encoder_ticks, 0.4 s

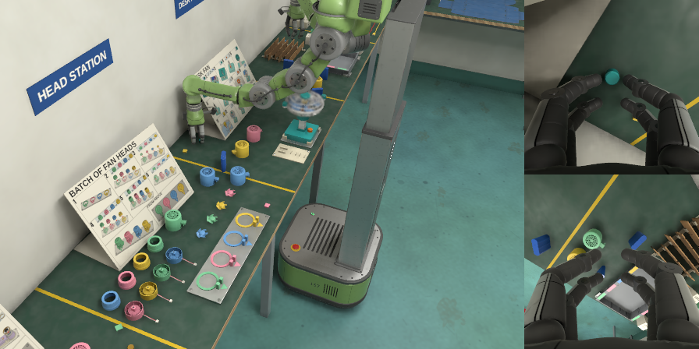R joints 40 4 67 47 105 165 110, 443 -499 244, 0 0 -100, 71 -70 0, 24, tips 19 -20 146, 18 20 146, -18 20 146, -18 -20 146. L joints 1 29 12 48 146 107 94, 604 204 24, 0 0 -100, -63 78 0, 26, tips 18 21 146, 18 -21 146, -18 -20 147, -18 21 147. Torso joints 765. Base. Camera -273 1609 1197, 29 -71 -64, -92 -40 3
2501,2093,2813,2584,3245,3920,3300,24,19,-20,146,18,20,146,-18,20,146,-18,-20,146,2056,2373,2190,2589,3705,3270,3115,26,18,21,146,18,-21,146,-18,-20,147,-18,21,147,765,0,0,2048

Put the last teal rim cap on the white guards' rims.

2501,2093,2813,2584,3245,3920,3300,24,19,-20,146,18,20,146,-18,21,146,-18,-20,146,2056,2377,2179,2583,3716,3250,3125,26,18,21,147,18,-20,147,-18,-19,147,-18,19,147,766,0,0,2048
